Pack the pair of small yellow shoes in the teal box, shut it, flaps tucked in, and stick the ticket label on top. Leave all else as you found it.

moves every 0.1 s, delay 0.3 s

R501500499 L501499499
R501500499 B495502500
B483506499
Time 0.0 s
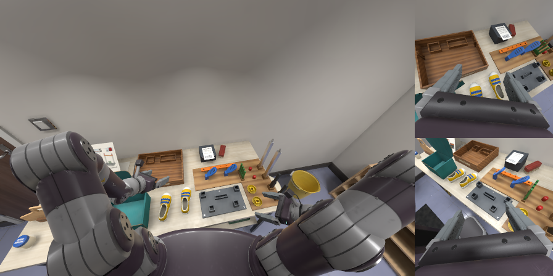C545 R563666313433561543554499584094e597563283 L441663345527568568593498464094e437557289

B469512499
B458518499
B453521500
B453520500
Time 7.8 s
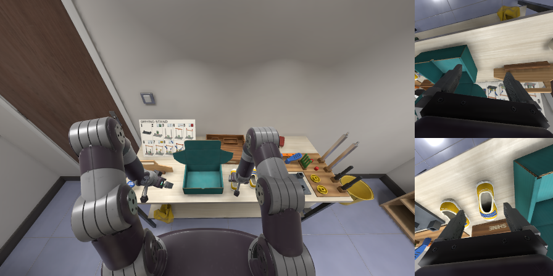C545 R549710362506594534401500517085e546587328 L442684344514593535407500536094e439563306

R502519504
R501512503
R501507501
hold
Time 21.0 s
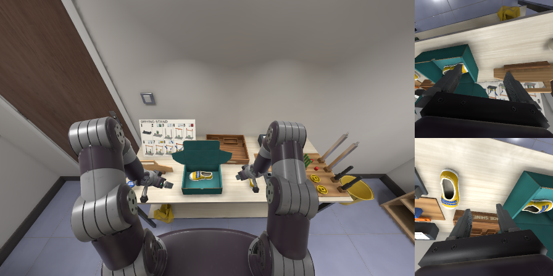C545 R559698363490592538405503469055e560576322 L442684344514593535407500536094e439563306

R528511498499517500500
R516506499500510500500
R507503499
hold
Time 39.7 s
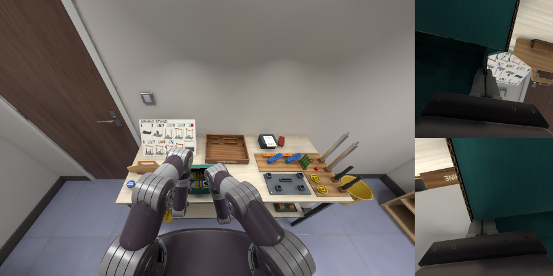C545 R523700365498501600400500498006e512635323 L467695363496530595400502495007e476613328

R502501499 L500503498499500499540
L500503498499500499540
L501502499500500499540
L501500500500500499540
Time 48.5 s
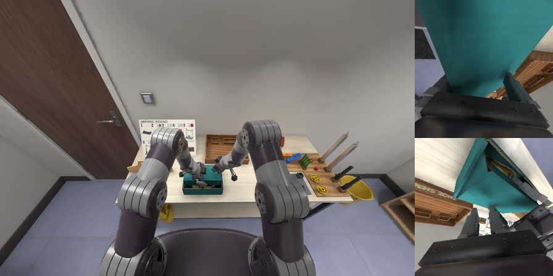C545 R514686371464587534431500428025e539573319 L499702365537590522498477597094e471585324

L500509491499500500500
L500512489500500500500
L500515488499501500500
L500515487498501500500
L500513488
L500512488496500500500
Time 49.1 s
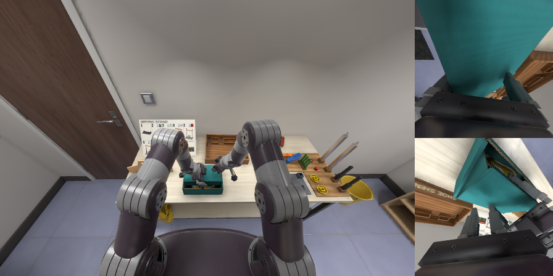C545 R513686371464587534431500428025e539573319 L499703365537590525498474597094e471586324

hold
hold
R500505495
R500510492500501499500
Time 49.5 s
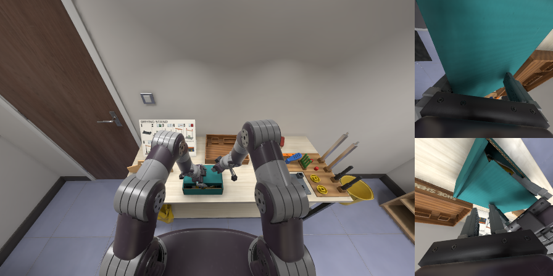C545 R514686371464587534431500428025e539573319 L499704364537589528498471596094e472587323

R501516488 L500509488
R501520485501501500500 L500505486
R500522485 L499496483
R500522486501501500500 L498486482
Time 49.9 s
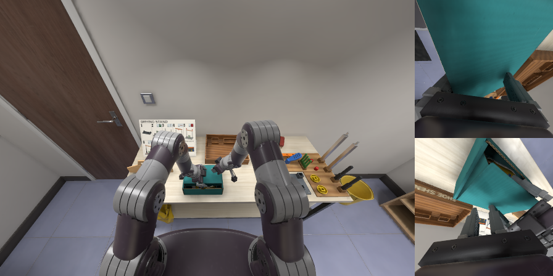C545 R514688370464587534431500428025e539574320 L499705364538588528498471596094e471588323

R500523488 L492480486
R500525489 L485479491
R500524491 L480479495
R500520494 L478481496
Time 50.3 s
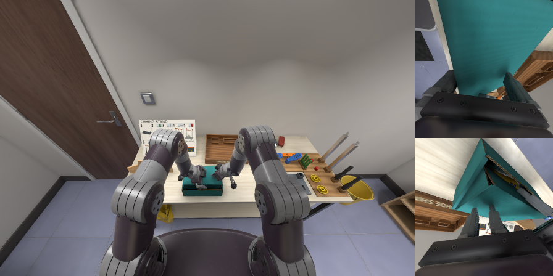C545 R514697365464586536430500429025e538580321 L498701359537590525499473596094e471583321

R500512497 L482486496
R500507497 L488491496
R500507496 L494497497
hold
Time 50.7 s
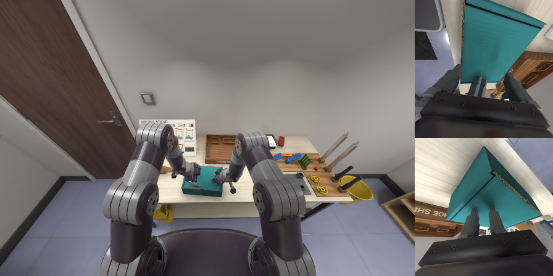C545 R514706363464586535430500429025e538588323 L490692358537590524498475597094e465574318

hold
hold
hold
hold
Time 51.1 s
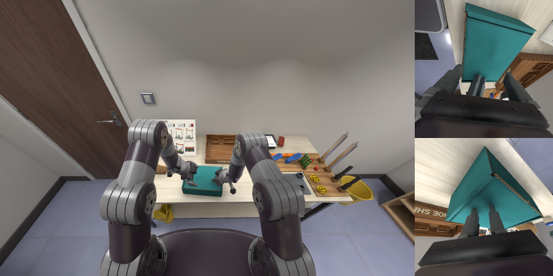C545 R514706363465586536430501429025e538588324 L486689358537590523499475597094e462572318

R500503497 L496500499498499499460
R500497497 L490499500494498499460
R499487497 L481498502490497499460
R499475496 L475498502488495499474
R498469489 L477498501490496499500
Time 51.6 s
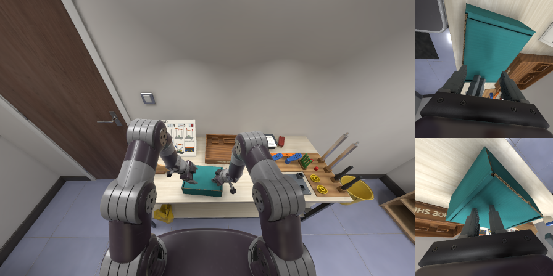C545 R514706363465587536430501429025e538588324 L485689358538590521497478597059e461572318

R497469481 L484499499493497500500
R497470473 L493500498
R498472469 L499501498499500500500
R498479474
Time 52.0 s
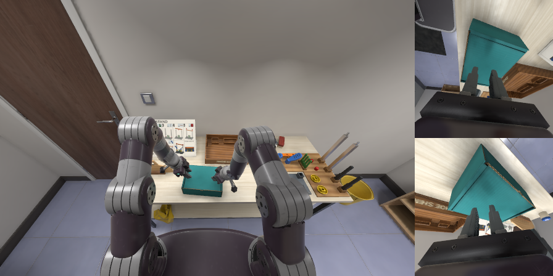C545 R514694360465587536430501429025e538579319 L475687359538592509492493599028e455571320

R498488482
R498495490
hold
hold
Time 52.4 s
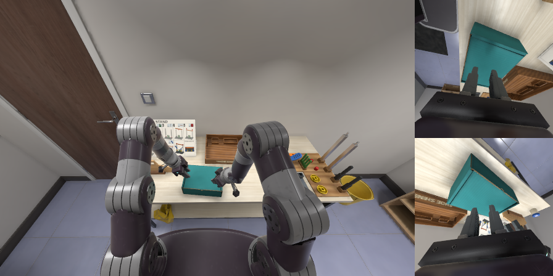C545 R513683350465587536429501429025e538567309 L474687360538592507491496599028e453572321

hold
hold
hold
hold
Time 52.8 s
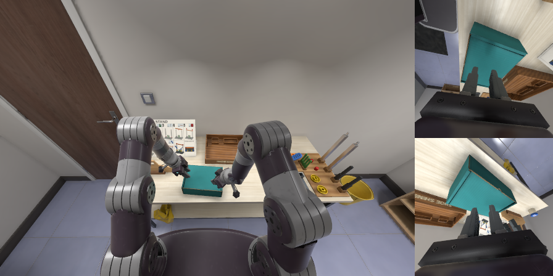C545 R513682348465587535430500429025e538565307 L474687360538592507491496600028e453572321

R500502497 L501501497
hold
R500501497
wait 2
B501496500
B504486500
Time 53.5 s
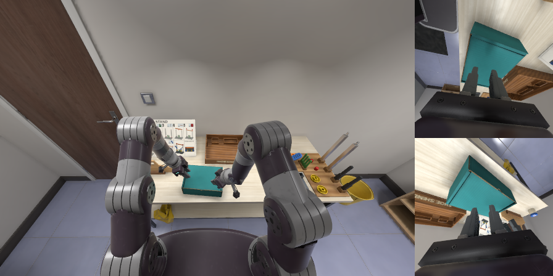C545 R513683348465587535430500429025e538565307 L474687360538592507491496600028e453572321

B508472500
B511458501
L506501499500500501500 B513449501
L504501498 B514446500
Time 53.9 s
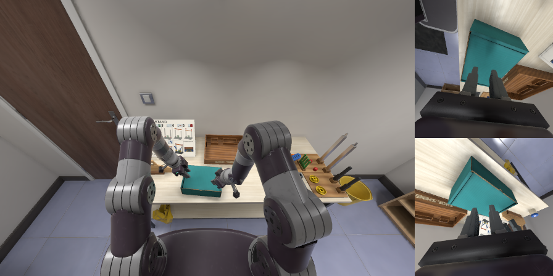C545 R514682348465587535430501429025e540565307 L475687360539592508491496599028e455572321

B514448500
B512454501
B509465501
B506479500
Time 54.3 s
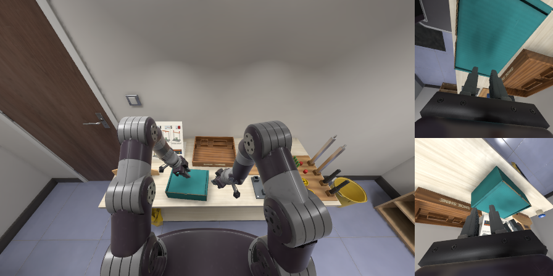C545 R513683348464587535430500429025e534565306 L474687360538592507491496600028e449572320

hold
hold
hold
hold
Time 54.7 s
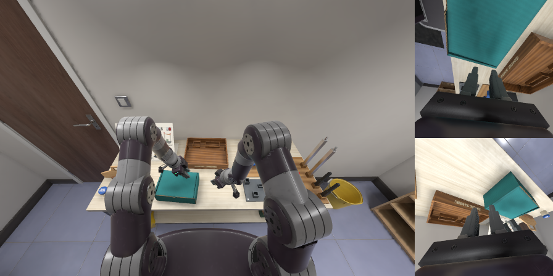C545 R511683348464587535430500429025e535565306 L473687359537592507491496599028e450572320

hold
hold
hold
hold
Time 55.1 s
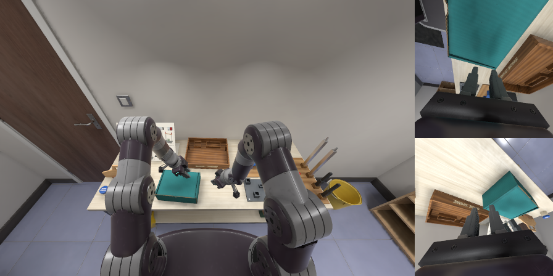C545 R513682348465587535430500429025e539565307 L475687360538592507491496599028e454572321

hold
hold
R505502504502504502515
R511503512504508504500
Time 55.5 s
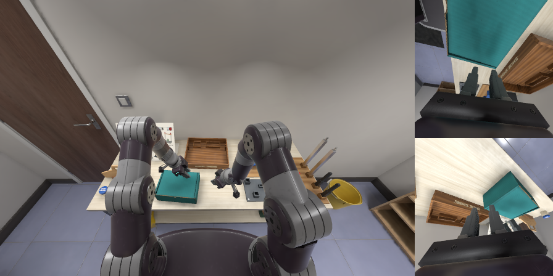C545 R513683348465587535430500429025e538565307 L474687360538592507491496599028e453572321

R519505522506515508500
R526507531509521511500
R530508536510524513500
R532507537511526513500
